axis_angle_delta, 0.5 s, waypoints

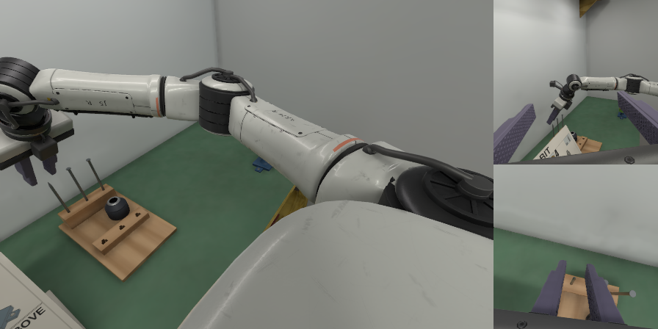R 714 -165 177, 54 6 -84, 11 -99 1, 30. L 381 177 472, 45 -89 -7, -88 -46 11, 128. Base. Head -58 38. Camera 116 -73 515, 42 -66 -62, -85 -53 0

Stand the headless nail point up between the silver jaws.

right position: 0.0 -0.1 -6.4; rotation: 0.88 -0.12 -0.46 0.3
left position: 0.0 0.0 0.0; rotation: -0.11 -0.07 -0.99 0.2
base: 0.0 0.0 0.0
